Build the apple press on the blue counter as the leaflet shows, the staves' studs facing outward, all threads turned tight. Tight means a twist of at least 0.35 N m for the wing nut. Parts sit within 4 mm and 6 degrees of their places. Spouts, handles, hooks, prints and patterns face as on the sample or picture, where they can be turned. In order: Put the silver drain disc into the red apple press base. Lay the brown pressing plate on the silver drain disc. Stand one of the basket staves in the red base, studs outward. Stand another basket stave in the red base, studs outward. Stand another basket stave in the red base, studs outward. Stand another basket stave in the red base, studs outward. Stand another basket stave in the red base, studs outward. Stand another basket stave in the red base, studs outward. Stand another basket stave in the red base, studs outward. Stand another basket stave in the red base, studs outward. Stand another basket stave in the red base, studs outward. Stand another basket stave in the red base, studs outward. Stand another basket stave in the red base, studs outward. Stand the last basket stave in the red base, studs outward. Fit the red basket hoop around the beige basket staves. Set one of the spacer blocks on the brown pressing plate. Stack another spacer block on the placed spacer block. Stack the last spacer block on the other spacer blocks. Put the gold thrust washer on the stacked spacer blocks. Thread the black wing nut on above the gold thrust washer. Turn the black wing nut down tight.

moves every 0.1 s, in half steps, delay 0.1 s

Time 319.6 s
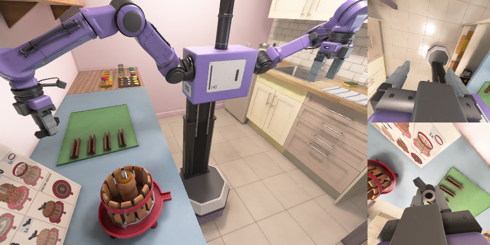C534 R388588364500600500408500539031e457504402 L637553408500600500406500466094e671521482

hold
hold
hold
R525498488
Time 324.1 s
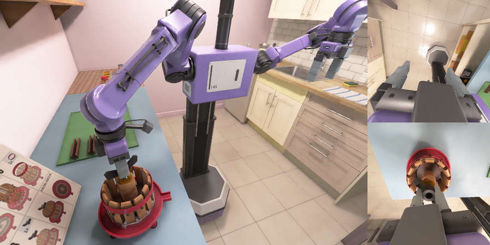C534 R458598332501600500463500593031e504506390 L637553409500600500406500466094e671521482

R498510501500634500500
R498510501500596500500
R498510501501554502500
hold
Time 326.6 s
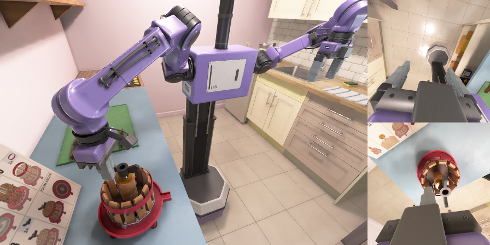C534 R451594322501600500500500600000e498510385 L636553409500600500406500466094e671521482

R481508600500456500500e515458542
R518502609500456500500e537448557
R561500592500454500500e555454561
R598498555500454500500
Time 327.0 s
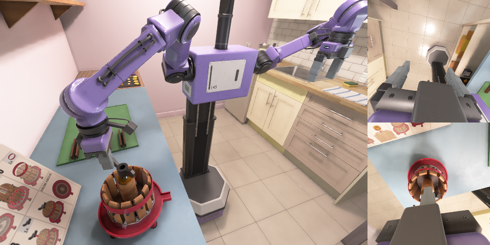C534 R450595337501600500475501597000e503502393 L636553409500600500406500466094e671521482

R608500501500454500500
R600502448503454501500
R561504408502454499500
R512504387502456499500
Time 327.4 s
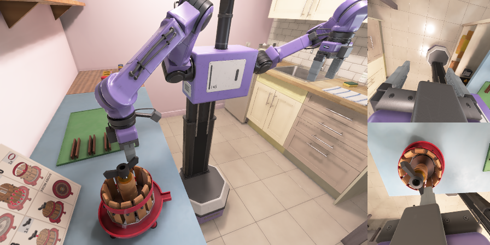C534 R466595337500600500450500587000e509502396 L637553409500600500406500466094e671521482

R458504397499456498500e437542437
R413502427499456498500e423538445
R392502476499454498500e423520470
R390502530498454501500
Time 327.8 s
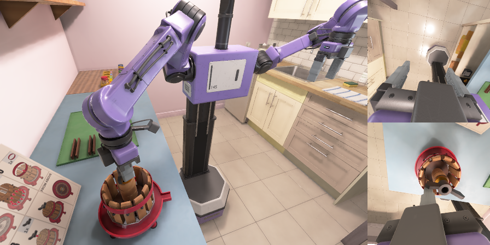C534 R460596322501600501430500571000e498508386 L637553409500600500406500466094e671521482

R420502575498454501500
R461500607498456501500
R516500610500456500500
R565498592500456500500
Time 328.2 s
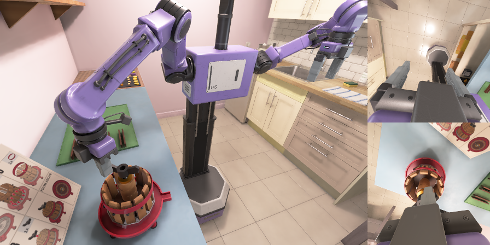C534 R448596333501600500414501550000e494501393 L636553409500600500406500466094e671521482

R597500551501454502500
R612500499503454501500e556488526
R594502447503454501500e536512491
R563502407502454499500e506532458
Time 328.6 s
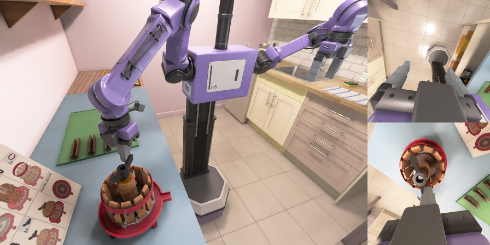C534 R462596340500600500404500526000e502497399 L636553409500600500406500466094e671521482

R512504390502456499500
R457504396499456498500
R415504431500456500500
R388502476499454498500
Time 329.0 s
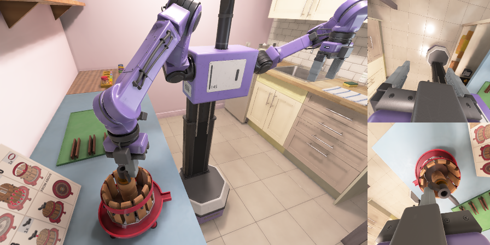C534 R464597324500600501400500501000e495504389 L637553409500600500406500466094e671521482

R393502530500454500500
R417500577498456501500
R465500605498456501500e490448559
R517500612498456501500
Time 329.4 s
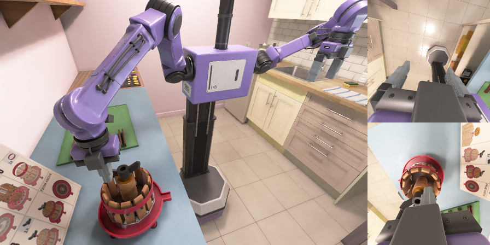C534 R449597326500600501403501478000e486504390 L636553408500600500406500466094e671521482

R566500589500454500500
R601500549500454500500
R608502496503454501500
R598502445503454501500
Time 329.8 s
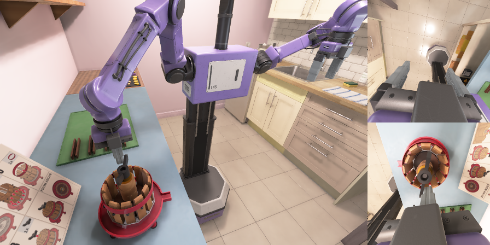C534 R458597341500600500413500451000e492494402 L636553409500600500406500466094e671521482

R559502409502456499500
R511502388499456498500
R457504400499456498500e448552437
R412504430500454500500e433546451
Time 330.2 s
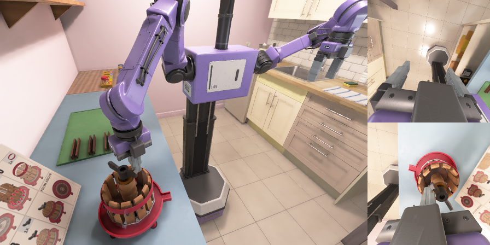C534 R467597328499600501429500430000e489500394 L637553409500600500406500466094e671521482

R391502479500454500500e427526481
R390502530498456501500e428498515
R421502576497456499500e447470548
R464500607498456501500
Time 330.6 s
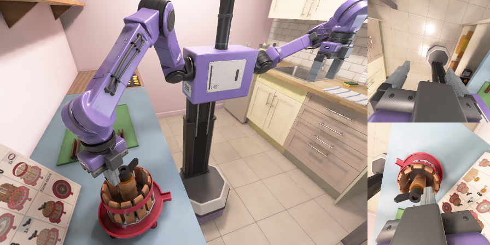C534 R451598324500600501449501414000e478502394 L636553408500600500406500466094e671521482

R520500608500454500500
R569498590501454502500
R600500547501454502500
R610500495501454502500
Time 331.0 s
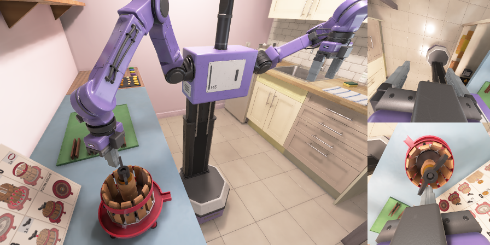C534 R453598341499600500473500404000e479494405 L636553409500600500406500466094e671521482

R593502445502456499500
R559502405502456499500
R507504390501456497500
R454504398499454498500e456558435
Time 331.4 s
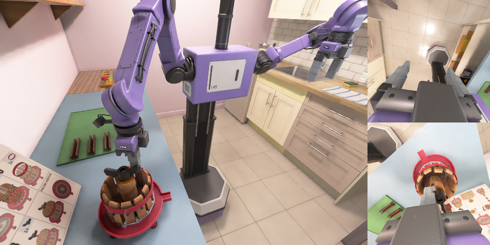C534 R467598332499600501499501400000e481498399 L637553409500600500406500466094e671521482

R413504432499454498500e438548459
R390502480498456501500
R400490510498456501500
R433470519498456501500
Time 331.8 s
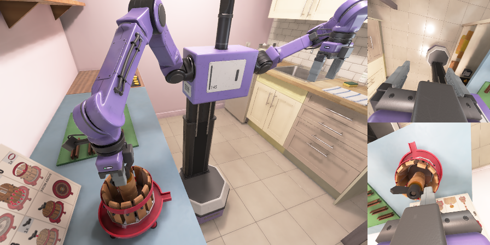C534 R455599322499600501525501403000e470504394 L637553408500600500406500466094e671521482

R480456521500454500500
R519454526500454500500
R544464537500454500540
R552476544500456500540
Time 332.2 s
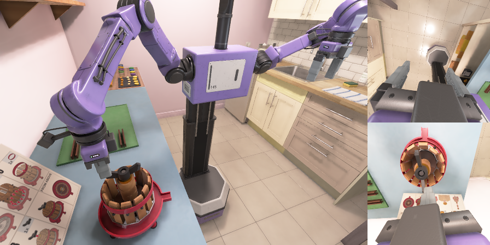C534 R450593325500600500546500411000e466502399 L636553409500600500406500466094e671521482

R543488540500464500537
R525496525500478500500
hold
hold
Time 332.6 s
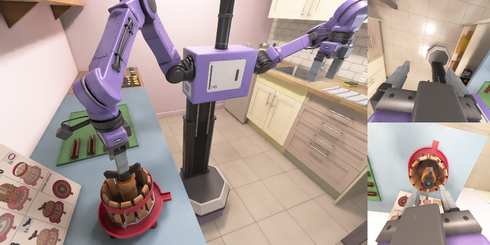C534 R457590332499600499565500424052e466497406 L637553409500600500406500466094e671521482

hold
hold
R501498502
hold
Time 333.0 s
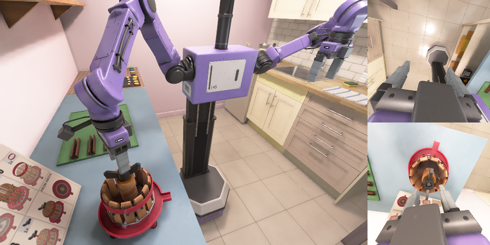C534 R457591331499600499565500424052e466497406 L636553409500600500406500466094e671521482

hold
hold
R502518499500498500504
R502538499502498499500
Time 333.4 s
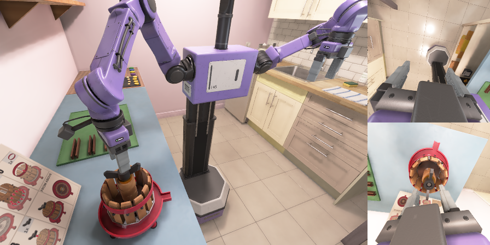C534 R457590331499600499565500424055e466497406 L636553409500600500406500466094e671521482

R503554501
R503556501
R502546499
R500536500500498500492
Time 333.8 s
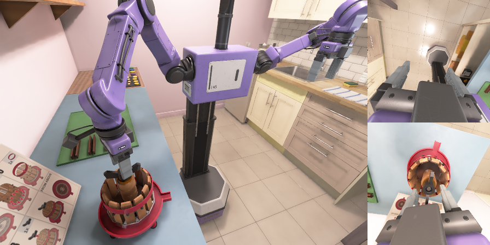C534 R458598331500600500566500425056e465500402 L636553409500600500406500466094e671521482

R500520500
hold
R500504500
hold
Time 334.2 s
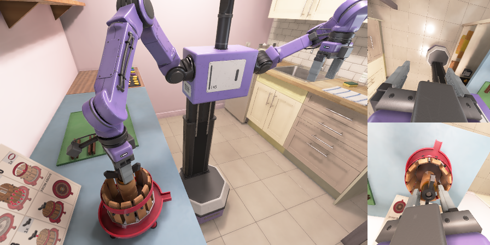C534 R458602331500600500567500425048e465501401 L636553409500600500406500466094e671521482

R500500500500500500460
R500500500500500500460
R500498500500500500490
R500498500500500500490
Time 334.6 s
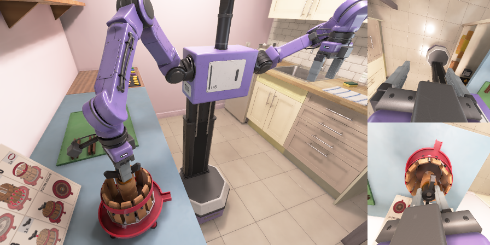C534 R458602331500600501567501425031e465501401 L636553409500600500406500466094e671521482

R500498500500500500490
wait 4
R500506500500516500500
R500514500500536500500
R500514500500568500500
R500516500500594500500
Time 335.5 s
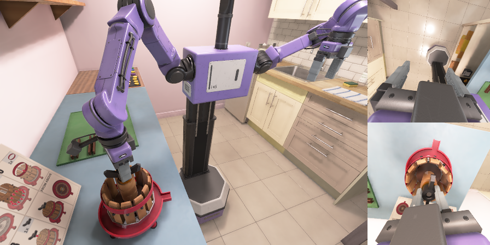C534 R458602331500600501554500416031e467501400 L637553409500600500406500466094e671521482

R500516500500612500500e560494480
R500516500500618500500
R500516500500620500500
R500516500501620502500
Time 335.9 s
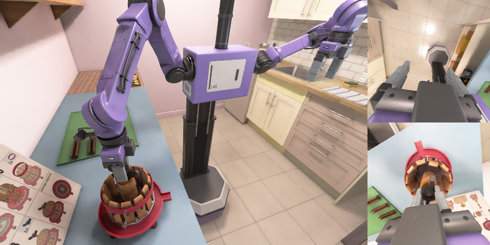C534 R458602332501600500502500400031e474500398 L637553409500600500406500466094e671521482

R500514500501610502500
R500514500501596502500
R499514498500566500500
hold
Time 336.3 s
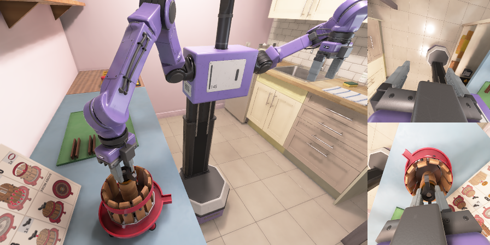C534 R458603332500600500449500414032e482500395 L637553409500600500406500466094e671521482

hold
hold
hold
R497506499500508500500
R497502499500508500515
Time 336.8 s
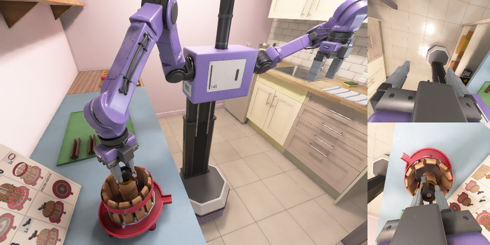C534 R458603332500600500442500418032e483500395 L637553409500600500406500466094e671521482

hold
R497500499
hold
hold
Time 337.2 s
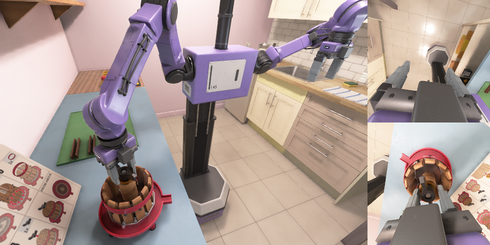C534 R458603331500600500440500420047e484500395 L636553409500600500406500466094e671521482

hold
hold
hold
hold
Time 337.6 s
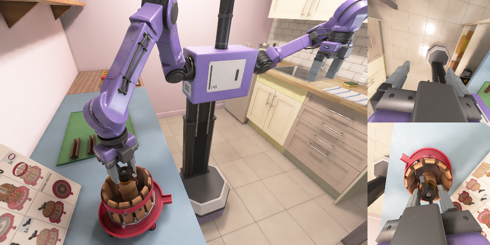C534 R458603331500600500439500421047e484500395 L637553409500600500406500466094e671521482

hold
R498474501
R498444501500500500540
R501412513500500500540e517466546
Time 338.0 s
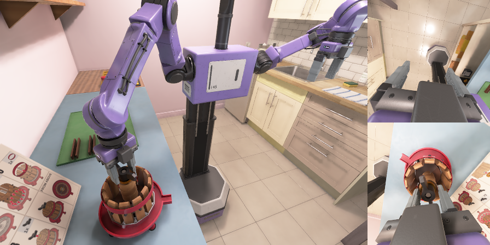C534 R458602331500600500439500421047e484499395 L636553409500600500406500466094e671521482

R508400535500500500539
R521416571
R530442602e548448593
R538472623e575456593
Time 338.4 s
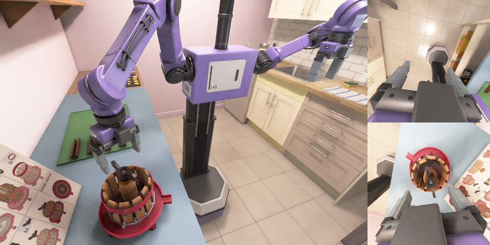C534 R459588336500600499439499421094e487493405 L636553409500600500406500466094e671521482

R536490629e597472583
R533498612e594486569
R527502588e568492556
R517502555
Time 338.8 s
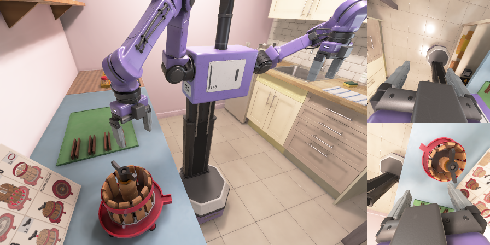C534 R465584357500600499439499421094e503487422 L637553409500600500406500466094e671521482

hold
hold
hold
hold
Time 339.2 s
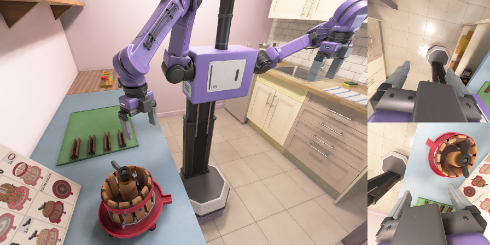C534 R467584362500600500439500421094e505486424 L636553409500600500406500466094e671521482

hold
hold
hold
hold
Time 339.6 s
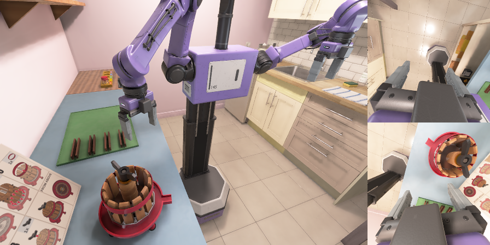C534 R467584362500600500439500421094e505486424 L637553409500600500406500466094e671521482

hold
R501500502
hold
hold
R500500500
